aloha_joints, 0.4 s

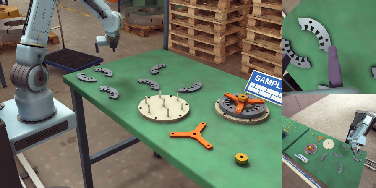R joints -18 21 -26 120 48 51 56, 525 62 144, 28 44 -85, 85 -53 0, 72. Torso joints 498. Base. Camera -343 -1116 636, 59 66 -46, 74 -68 -2
[-0.311, 0.374, -0.453, 2.088, 0.829, 0.882, 0.986, 1.00, 0.498, 0.000, 0.000, 0.000]

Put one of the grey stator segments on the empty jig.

[-0.169, 0.504, -0.296, 2.035, 0.902, 1.045, 0.585, 1.00, 0.498, 0.000, 0.000, 0.000]
